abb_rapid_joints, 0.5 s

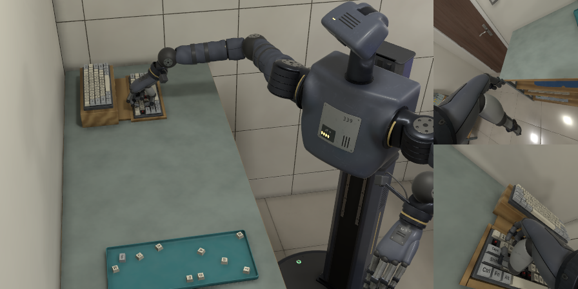R joints 107 128 -109 83 80 -47 0, 192 -778 25, 0 0 -100, 74 -68 0, 6, tips 18 32 107, 18 63 108, 6 44 67, -9 41 59, -22 41 54. L joints 80 83 -59 125 77 -80 41, 460 350 223, 0 0 -100, -100 0 0, 96, tips 15 12 123, 21 -106 124, 4 -106 125, -13 -107 122, -28 -104 102. Torso joints 680. Base. Camera 1396 694 1284, -59 -54 -61, -68 74 1
T_ROB_R: MoveAbsJ [107.2,128.3,-109.0,83.4,80.4,-46.5,0.0], vmax, fine, tool0;
T_ROB_R: g_MoveTo 6.4;
T_ROB_R: Set_thumb [17.9,31.7,106.6];
T_ROB_R: Set_index [18.3,62.6,107.9];
T_ROB_R: Set_middle [6.2,43.7,66.6];
T_ROB_R: Set_ring [-9.4,40.8,59.5];
T_ROB_R: Set_little [-22.0,40.6,53.6];
T_ROB_L: MoveAbsJ [79.6,83.4,-58.8,124.7,76.7,-79.8,41.1], vmax, fine, tool0;
T_ROB_L: g_MoveTo 96.0;
T_ROB_L: Set_thumb [15.1,12.0,123.1];
T_ROB_L: Set_index [21.1,-105.7,124.2];
T_ROB_L: Set_middle [4.0,-106.2,125.3];
T_ROB_L: Set_ring [-12.5,-106.9,121.5];
T_ROB_L: Set_little [-28.1,-104.4,102.2];
Set_torso [679.5];
Set_base [0.0,0.0,0.0];

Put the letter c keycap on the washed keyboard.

T_ROB_R: MoveAbsJ [104.4,127.1,-106.4,100.0,63.8,-53.0,29.3], vmax, fine, tool0;
T_ROB_R: g_MoveTo 8.7;
T_ROB_R: Set_thumb [16.9,29.7,106.6];
T_ROB_R: Set_index [17.8,63.1,107.9];
T_ROB_R: Set_middle [6.2,43.6,73.3];
T_ROB_R: Set_ring [-10.4,40.2,64.8];
T_ROB_R: Set_little [-21.5,40.1,58.0];
T_ROB_L: MoveAbsJ [79.5,83.3,-58.8,124.7,76.6,-79.7,41.1], vmax, fine, tool0;
